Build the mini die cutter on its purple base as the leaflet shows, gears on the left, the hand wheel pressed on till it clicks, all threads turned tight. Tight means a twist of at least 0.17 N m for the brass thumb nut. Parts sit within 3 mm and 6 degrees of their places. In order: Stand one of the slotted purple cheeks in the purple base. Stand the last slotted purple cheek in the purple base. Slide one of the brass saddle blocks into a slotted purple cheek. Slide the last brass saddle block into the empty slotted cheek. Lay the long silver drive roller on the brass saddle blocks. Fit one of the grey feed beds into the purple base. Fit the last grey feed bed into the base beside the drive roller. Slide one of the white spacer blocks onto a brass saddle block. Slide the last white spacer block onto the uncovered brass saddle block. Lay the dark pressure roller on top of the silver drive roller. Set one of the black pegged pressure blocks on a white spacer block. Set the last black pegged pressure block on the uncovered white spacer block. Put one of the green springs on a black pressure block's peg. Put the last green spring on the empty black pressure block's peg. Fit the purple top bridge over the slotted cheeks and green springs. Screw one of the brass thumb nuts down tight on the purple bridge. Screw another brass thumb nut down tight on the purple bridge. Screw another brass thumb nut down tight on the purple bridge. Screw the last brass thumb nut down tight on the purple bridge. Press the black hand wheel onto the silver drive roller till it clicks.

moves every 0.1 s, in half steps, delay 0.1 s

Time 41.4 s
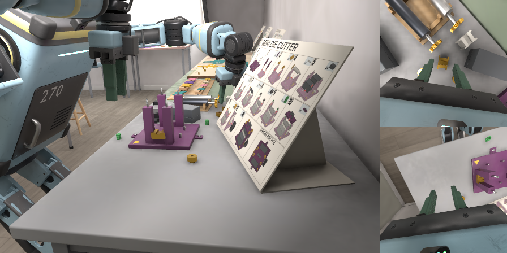C519 R459535395495600501518500598037e426490330 L532568510489594532594500534047e486507548

R493500480e475504487
hold
hold
hold
hold
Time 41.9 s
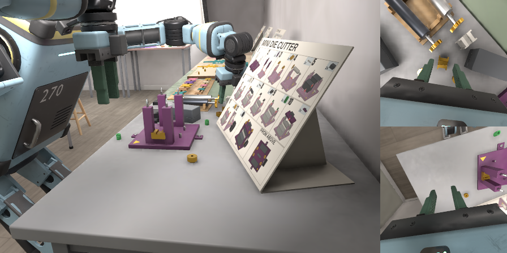C519 R457535391500600500518500598037e419491325 L532568510489594532594500534047e486506549

L499502502500494500500
L499508502500490500500
L499522502500492500500
L499534502
L499536502
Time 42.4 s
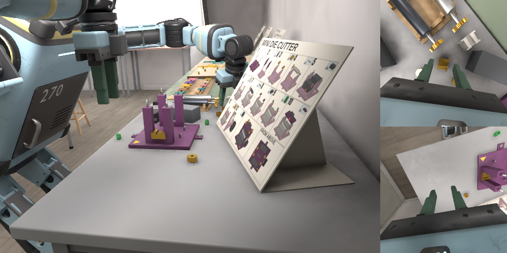C519 R457535391500600500518500598037e419491325 L531571511487594531592500538047e486508548

L500530500
hold
L500504500
L500500500
L500500500500500500468
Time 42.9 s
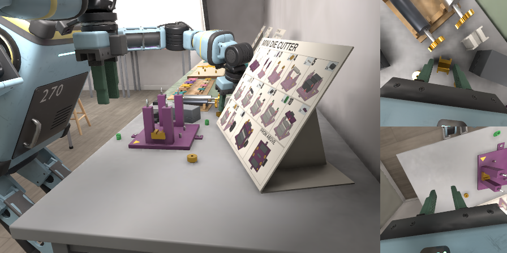C519 R457535391500600500518500598037e419491325 L531576511487594532592500538047e486511548

hold
hold
hold
hold
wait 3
L500482500
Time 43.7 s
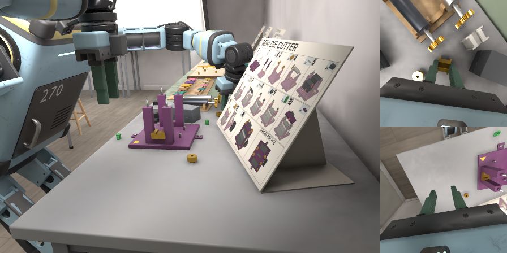C519 R457535391500600500518500598037e419491326 L531576511487594532592500538027e486511548

L497458500
L485420504e492454517
L462394507e483436532
Re499498502 L428392514500502500500e471426553
L396412520e456420567
